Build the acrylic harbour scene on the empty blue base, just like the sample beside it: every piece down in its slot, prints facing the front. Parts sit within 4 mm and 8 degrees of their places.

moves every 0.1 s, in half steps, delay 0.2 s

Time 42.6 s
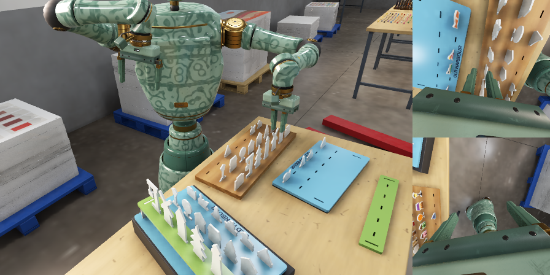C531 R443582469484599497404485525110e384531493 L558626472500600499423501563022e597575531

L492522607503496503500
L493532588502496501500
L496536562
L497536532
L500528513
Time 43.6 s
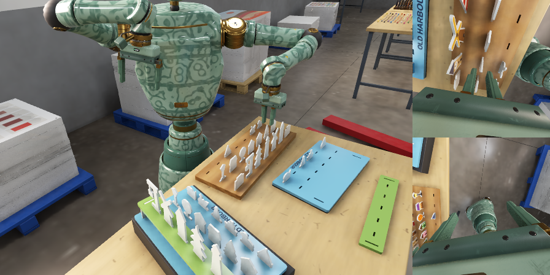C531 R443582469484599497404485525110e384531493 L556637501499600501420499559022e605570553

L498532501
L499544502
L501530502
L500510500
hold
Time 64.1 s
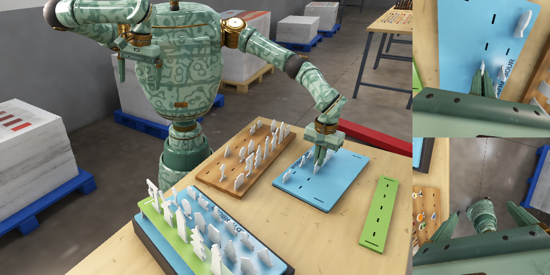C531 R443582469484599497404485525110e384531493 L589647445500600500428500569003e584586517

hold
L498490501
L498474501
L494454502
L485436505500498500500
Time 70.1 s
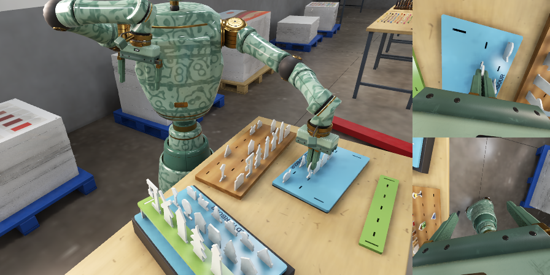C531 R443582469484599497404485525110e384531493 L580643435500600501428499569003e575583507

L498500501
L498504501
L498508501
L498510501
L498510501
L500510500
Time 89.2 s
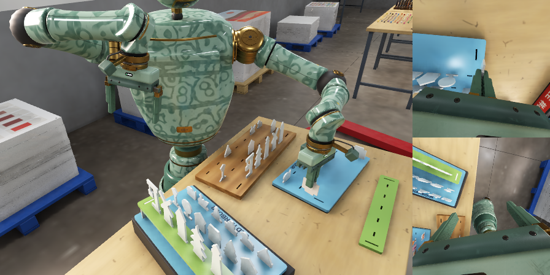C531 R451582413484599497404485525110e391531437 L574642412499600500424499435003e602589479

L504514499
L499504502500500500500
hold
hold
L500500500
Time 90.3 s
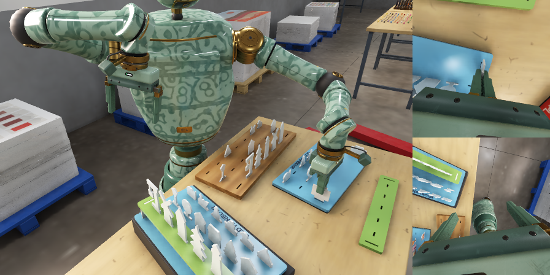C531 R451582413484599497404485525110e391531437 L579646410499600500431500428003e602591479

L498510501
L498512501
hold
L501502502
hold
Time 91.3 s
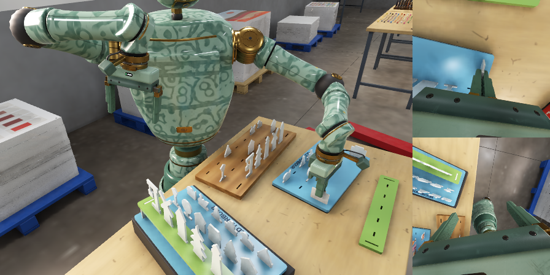C531 R451582413484599497404485525110e391531437 L579649411500600500431500428008e602592480

L501496502
L500484500
L500470500500502500500
L508456500500510500500
L520448498500524500500
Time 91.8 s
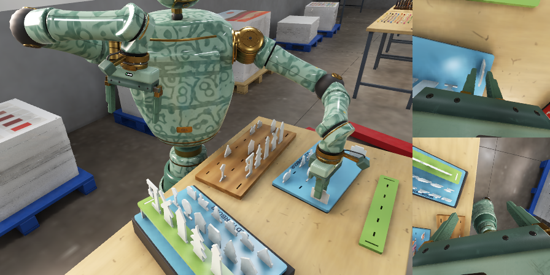C531 R451582413484599497404485525110e391531437 L579648411500600500431500428022e602591479

L548458492500544500500
L576478488500560500540
L588492486500574500540
L590498486500582500540
L590502486499584498520
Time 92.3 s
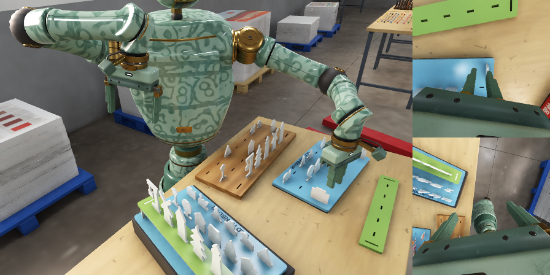C531 R451582413484599497404485525110e391531437 L590638409499600500412500453024e604587480

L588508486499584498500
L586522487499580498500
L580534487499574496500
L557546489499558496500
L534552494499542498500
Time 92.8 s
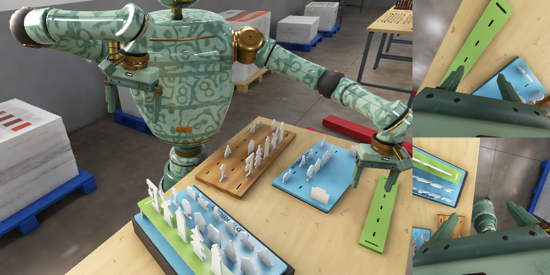C531 R451582413484599497404485525110e391531437 L614640405498600500404498527075e601589476

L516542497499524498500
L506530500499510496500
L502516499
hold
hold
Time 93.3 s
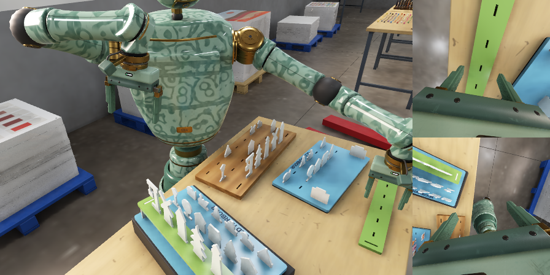C531 R451582413484599497404485525110e391531437 L622651403499600500419499558075e597592470

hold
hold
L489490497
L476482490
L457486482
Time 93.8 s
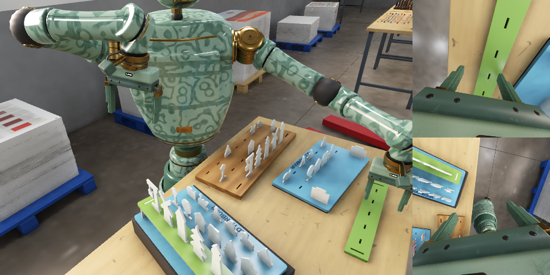C531 R451582413484599497404485525110e391531437 L622652403500600500419500558075e596592470

L442496473
L454508478
L476514488
L491512497
hold
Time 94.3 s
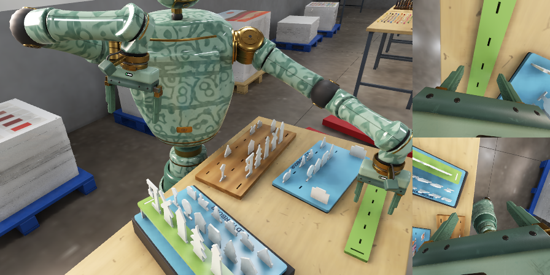C531 R451582413484599497404485525110e391531437 L612651398500600500419500558075e595594468

hold
L501498502500502500500
hold
hold
L502516499
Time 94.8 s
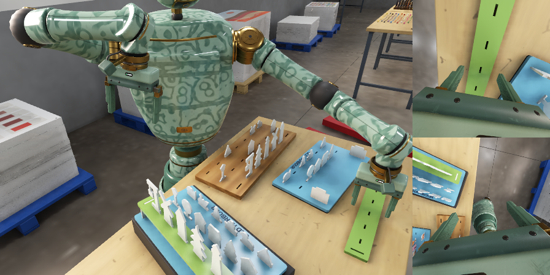C531 R451582413484599497404485525110e391531437 L611652398500600500419500559075e594594468

L501530498
L501526498
L500512500
hold
hold
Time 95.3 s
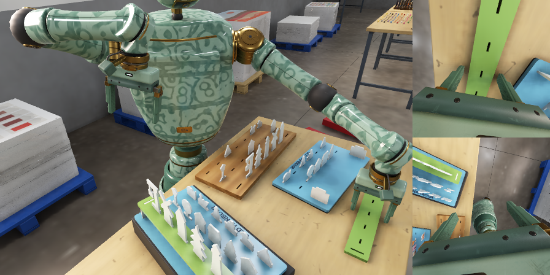C531 R451582413484599497404485525110e391531437 L611657397500600500419500559075e592596467

hold
L500500500501500502460
L500498500501500502460
L500498500500500500460
L501498502499500498490
L501490502500500500490
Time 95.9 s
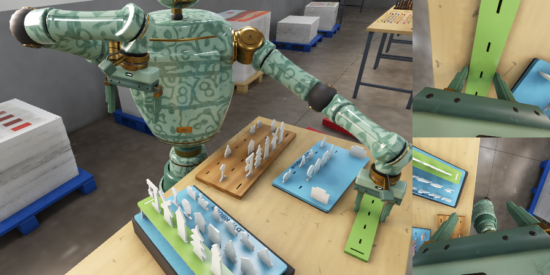C531 R451582413484599497404485525110e391531437 L611657397499600500419499559054e592596466

L501476502500500500490
L499456504
L496440514500502500500
L496434535500506500500
L493438561501508502500
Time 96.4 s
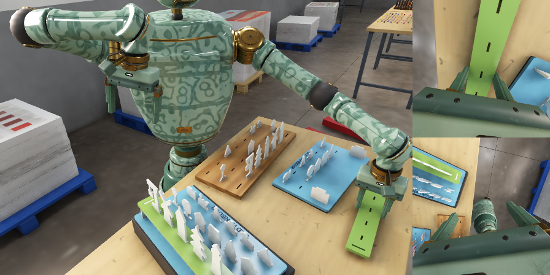C531 R451582413484599497404485525110e391531437 L611653397500600500419500559053e594594468

L491452582501508502500
L488472593501510502500
L486488598501510502500
L486496600501508502500
L488498593502508501500
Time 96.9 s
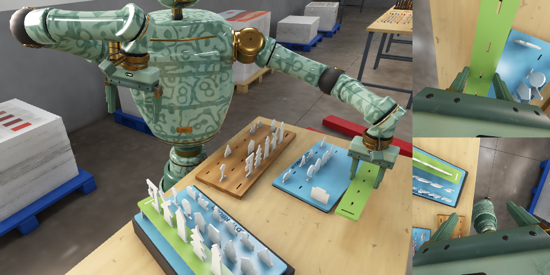C531 R451582413484599497404485525110e391531437 L609639414500600499423501564053e606587487

L489500583503508503500
L491506559
L495512533501502502500
L498512513
L499506504
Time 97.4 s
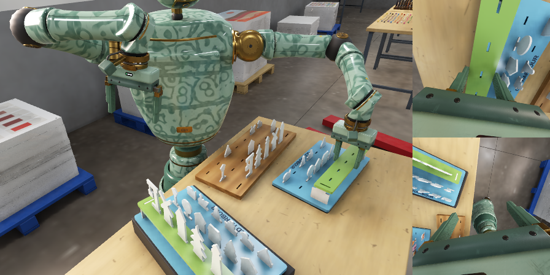C531 R451582413484599497404485525110e391531437 L606640436499600500428499569053e613564505

hold
hold
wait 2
L501500502
L501504502502500499500
L498508501
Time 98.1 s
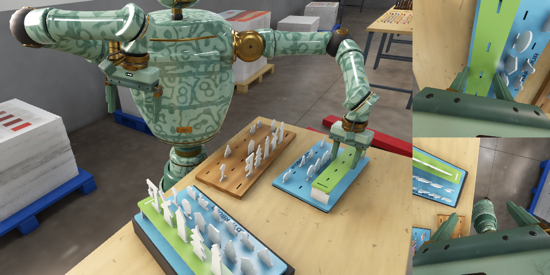C531 R451582413484599497404485525110e391531437 L606642438499600500428499569053e613562506

L498508501
L500508500
L501508502
L501508502
L498504501
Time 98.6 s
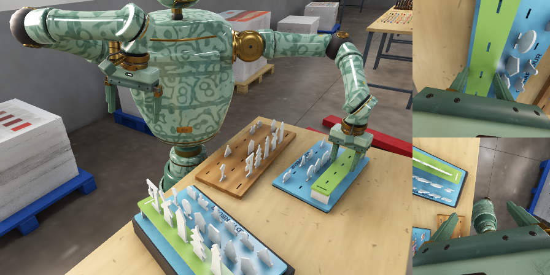C531 R451582413484599497404485525110e391531437 L606644438499600501428499569053e613564505

hold
hold
L501500502500500500521
L501502502
hold
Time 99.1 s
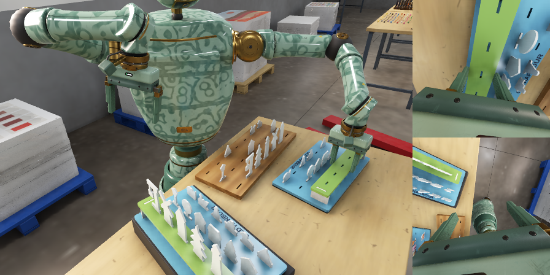C531 R451582413484599497404485525110e391531437 L606645438499600501428499569053e613565505

hold
hold
L498488501
L498472501
L487454500
L468442499
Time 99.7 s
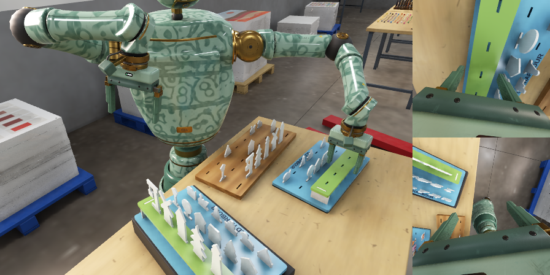C531 R451582413484599497404485525110e391531437 L606645438499600501428499569074e613564505

L439446499500498500500
L412456499500496500460
L396470500501496502460
L392480501501496502462
L389488500500496500500
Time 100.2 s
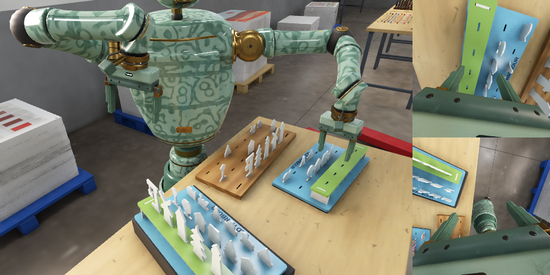C531 R451582413484599497404485525110e391531437 L593632438500600500427499568060e613561506

L388492496500496500500
L386494496501494502500
L387498498502494501500
L387500498502494499500
L387500498500494500500e451540412
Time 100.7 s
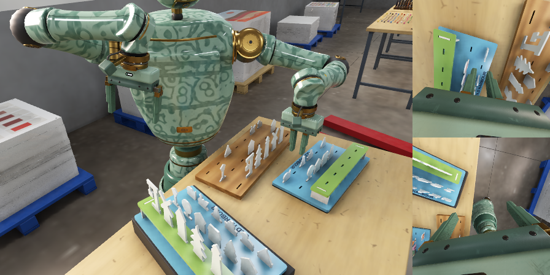C531 R451582413484599497404485525110e391531437 L564628437499600500424499565022e609583493

L387498498e445532412
L387498498501496502500e440522411
L389502498501494502500e432516414
L389508500e426516420
L400518501501496502500e427520436
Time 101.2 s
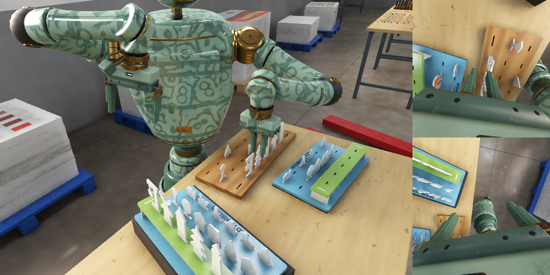C531 R451582413484599497404485525110e391531437 L533628437500600501421499562022e595593469

L418528499e435528459
L448532499499498502500e456532484
L475532501e476532503
L492524502501498502500e493524511
Le498512507
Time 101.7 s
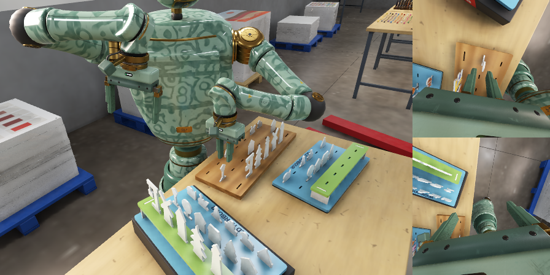C531 R451582413484599497404485525110e391531437 L510633436500600500420500560022e577598454

hold
hold
L501534502
L502562501
L501550502
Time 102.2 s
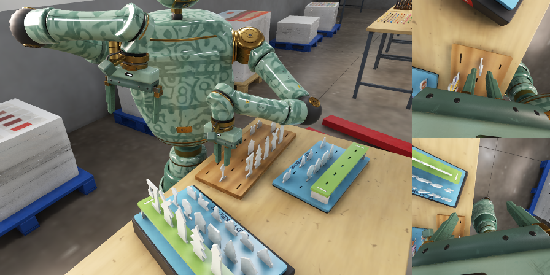C531 R451582413484599497404485525110e391531437 L509636436499600501419499559022e576601455

L500520500
hold
L501502502
L501500502500500500478
hold
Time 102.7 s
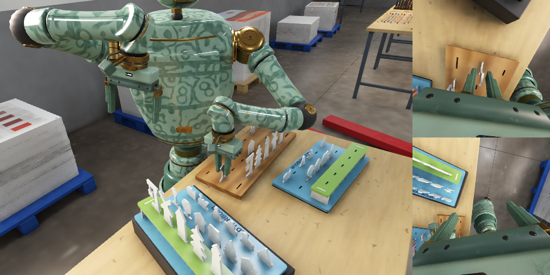C531 R451582413484599497404485525110e391531437 L509646436499600501419499559022e575609460

hold
hold
L501496502
L501482502e500492494
L500464500e504478484
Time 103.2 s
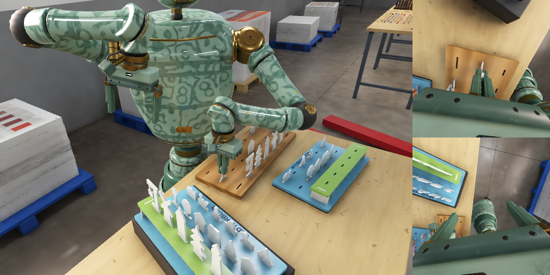C531 R451582413484599497404485525110e391531437 L509646436499600501419499559003e575609460

L504444499e510456472
L512428498500502500500e519438467
L532416495500504500500e535426477
L554412492500504500500e549424496
L576426488502504499500
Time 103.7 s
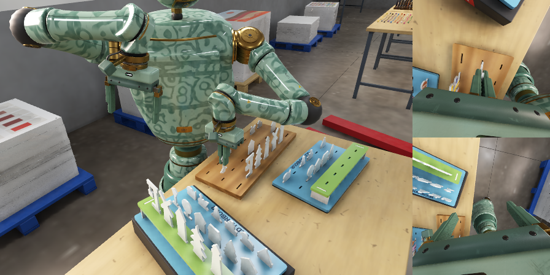C531 R451582413484599497404485525110e391531437 L510635436499600500420499560003e578600455

L594448485502506499500e571442541
L603468482502506499500
L609482482500504500500
L609496482499504498500
L609508482499506498500
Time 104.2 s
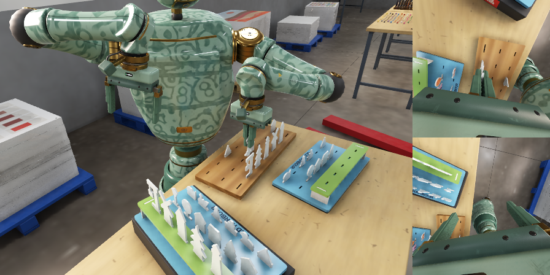C531 R451582413484599497404485525110e391531437 L531618432499600501423499564003e594584462

L606524483499506498500e531512568
L599540483499506498500
L585562485
L567580488499504498500
L544582493
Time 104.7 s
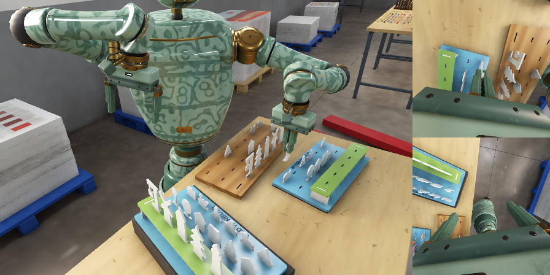C531 R451582413484599497404485525110e391531437 L560622427498600501426498567003e605584481

L524576497498504499500e490542524
L508558500
L501540502499500498500
L500520500
hold
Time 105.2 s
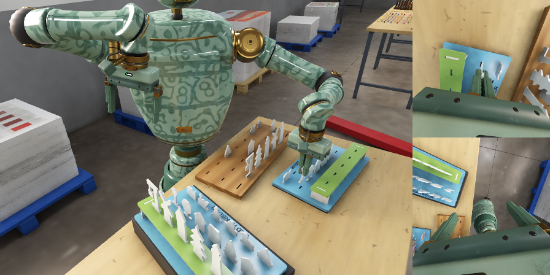C531 R451582413484599497404485525110e391531437 L570641425499600501428499570003e604593489

hold
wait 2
L499500502
L501502502
L502506501498500501500
L501508502
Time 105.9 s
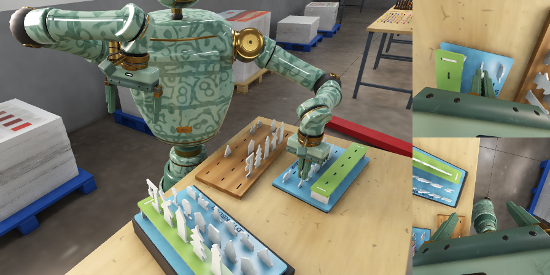C531 R451582413484599497404485525110e391531437 L570644425500600501428499569003e604595489

L499510502
L498510501
L500512500
L500510500
hold
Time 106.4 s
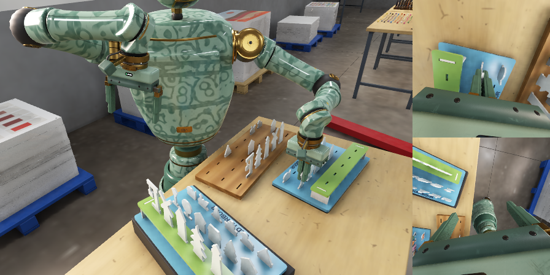C531 R451582413484599497404485525110e391531437 L570647426499600500428500569003e603596490

hold
hold
L500500500
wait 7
L500500500500500500519
hold
hold
hold
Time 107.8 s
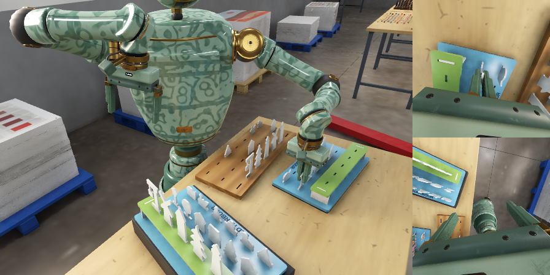C531 R451582413484599497404485525110e391531437 L570648425499600500428499569021e603596490

L499494502
L499482502
L501464504
L507444510
L514432525500498500500
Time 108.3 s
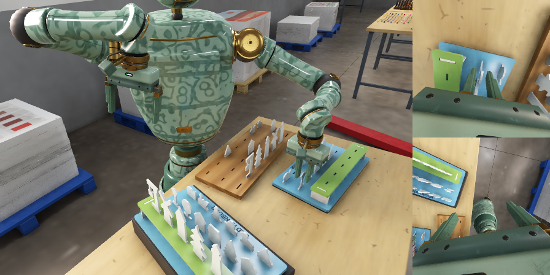C531 R451582413484599497404485525110e391531437 L570645426499600500428500569022e604595490

L528434550501496502500
L541444573501494502500
L546460582
L542474579502496499500
L546484582502496499500e483310561
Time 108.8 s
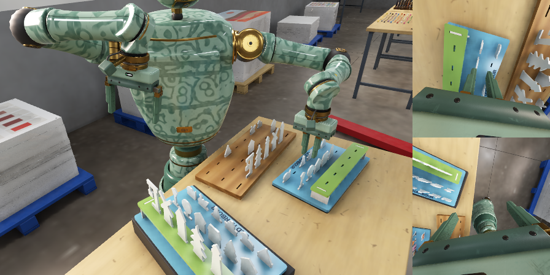C531 R451582413484599497404485525110e391531437 L577629438499600500426499567022e612577499

L552490591500494500500e467350570
L556494598498492501500
L555500600501492502500
L554508599502494501500
L554512597502494499500
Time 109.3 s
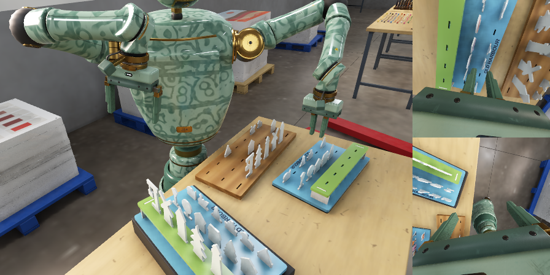C531 R451582413484599497404485525110e391531437 L591627462499600500422500563022e607534519

L549520586
L538528572502498499500
L527530548502498499500
L514528525e504514507
L505518509
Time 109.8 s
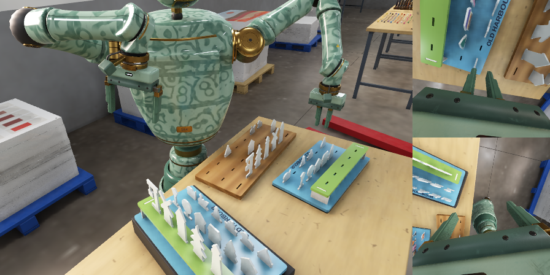C531 R451582413484599497404485525110e391531437 L603633485499600500420499560022e599525534

L501506502
hold
hold
L500500500
hold
B499499500
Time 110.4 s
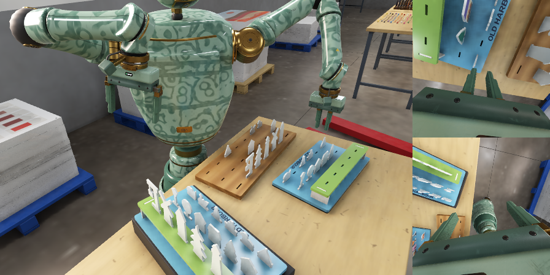C531 R451582413484599497404485525110e391531437 L604635486499600501420499560022e600526534

B496495500
B492489500
B486483500
B481476500
B477470500
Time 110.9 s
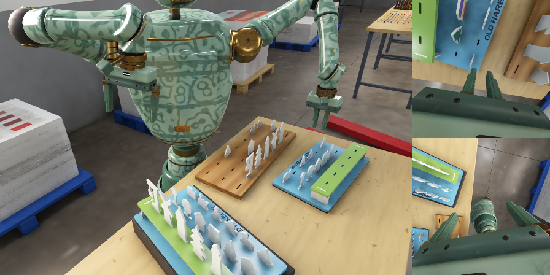C531 R448582415484599497404485525110e389531439 L601636488499600501420499559022e598527536

B473466500
B470463500
B469460500
B468459500
B468460500
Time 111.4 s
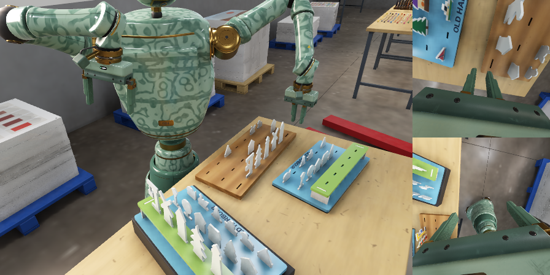C531 R429582429484599497404485525110e372531451 L583636502499600501420499560022e581527548

B469461500
B472464500
B475468500
B479474500
B484480500
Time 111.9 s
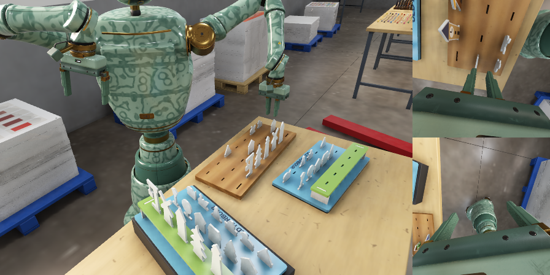C531 R408582445484599497404485525110e350531467 L561635517499600501420499560022e559526564

B489486500
B494493500
hold
hold
hold
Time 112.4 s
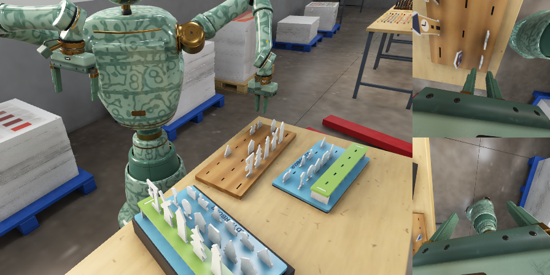C531 R399582451484599497404485525110e340531474 L553635523499600501420499560022e549526571

hold
L496522499
L497548497500498500500
L499560496
L498554499
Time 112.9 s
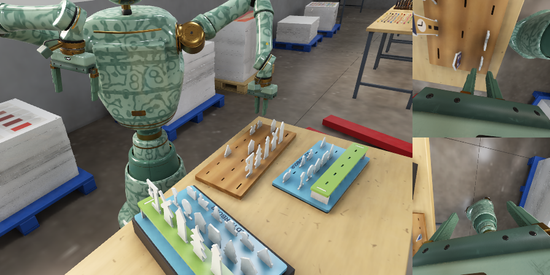C531 R400582451484599497404485525110e340531474 L553639523499600501420499559022e550528570

L498534501500500500500
L499514502
hold
L500500500
hold
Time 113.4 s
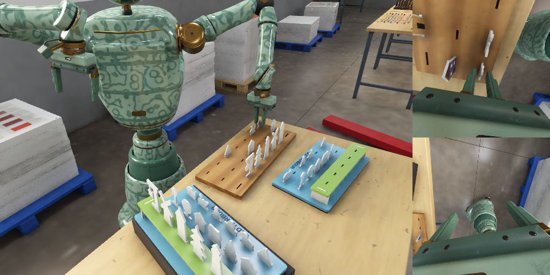C531 R400582451484599497404485525110e340531474 L552649523499600501419498559022e555535565

L500500500500500500478
hold
hold
hold
L498488501
L500472500
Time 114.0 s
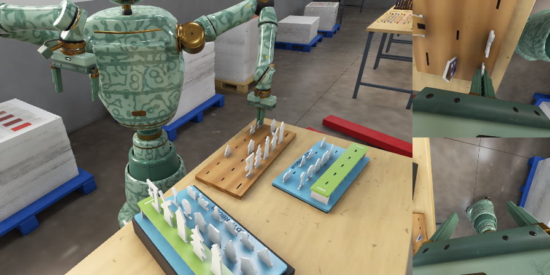C531 R400582451484599497404485525110e340531474 L553649523499600501419499559003e555535565

L502452499e482472522
L507434494500502500500e475464528
L519422480e475464522
L535418462500504500500e483474511
L550428443500504500500
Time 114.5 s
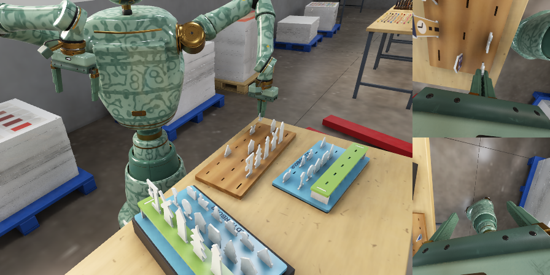C531 R400582451484599497404485525110e340531474 L554637521499600501420499559003e552529569

L563446431500504500500
L571466422500506500500
L576482419500506500500
L575494417498506501500
L575502417498506499500
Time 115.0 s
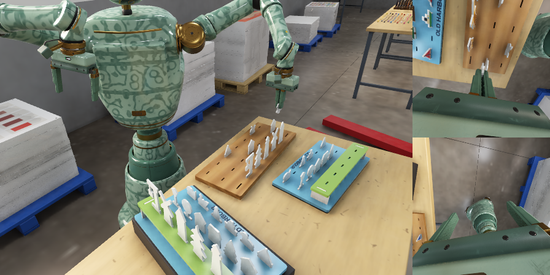C531 R400582451484599497404485525110e340531474 L569622504499600501422498563003e553529565

L576512419499506496500
L574526419499504496500
L568546427499504498500
L561568438499504498500
L545580455
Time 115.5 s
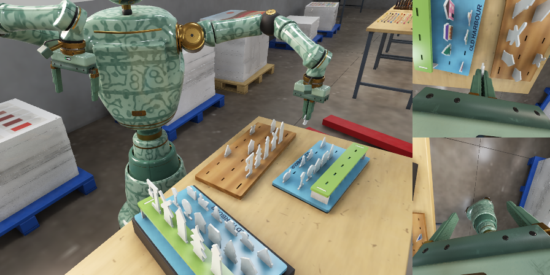C531 R400582451484599497404485525110e340531474 L589626482498600501426498567003e562551549

L523582472501502496500
L511566486
L505548494
L502528499
L500512500
